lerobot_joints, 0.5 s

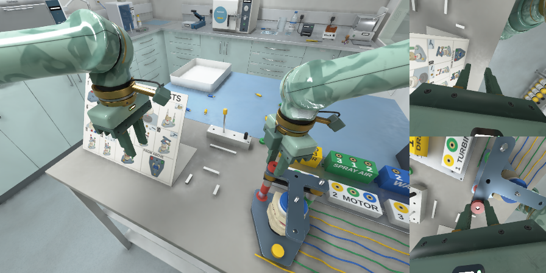R joints 134 34 -133 116 134 -72 161, 415 -175 169, -1 0 -100, -97 -22 1, 28. L joints 111 40 -93 111 141 -113 -3, 425 157 230, 0 0 -100, -93 36 0, 32. Torso joints 370. Base. Head 0 42. Camera 139 0 514, 74 0 -67, 0 -100 0
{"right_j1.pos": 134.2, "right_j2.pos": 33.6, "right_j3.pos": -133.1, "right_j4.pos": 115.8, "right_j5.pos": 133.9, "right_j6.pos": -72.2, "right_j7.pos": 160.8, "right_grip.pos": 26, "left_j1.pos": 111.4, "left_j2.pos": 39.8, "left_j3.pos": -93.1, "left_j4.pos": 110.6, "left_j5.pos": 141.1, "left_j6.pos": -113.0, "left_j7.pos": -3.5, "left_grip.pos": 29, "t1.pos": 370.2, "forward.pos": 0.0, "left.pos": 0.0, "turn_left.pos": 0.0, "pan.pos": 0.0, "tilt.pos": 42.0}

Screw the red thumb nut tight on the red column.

{"right_j1.pos": 134.2, "right_j2.pos": 33.8, "right_j3.pos": -133.0, "right_j4.pos": 115.9, "right_j5.pos": 134.0, "right_j6.pos": -72.5, "right_j7.pos": 160.4, "right_grip.pos": 36, "left_j1.pos": 111.4, "left_j2.pos": 39.8, "left_j3.pos": -93.1, "left_j4.pos": 110.6, "left_j5.pos": 141.1, "left_j6.pos": -113.0, "left_j7.pos": -3.5, "left_grip.pos": 29, "t1.pos": 370.3, "forward.pos": -0.1, "left.pos": 0.0, "turn_left.pos": 0.0, "pan.pos": 0.1, "tilt.pos": 42.1}
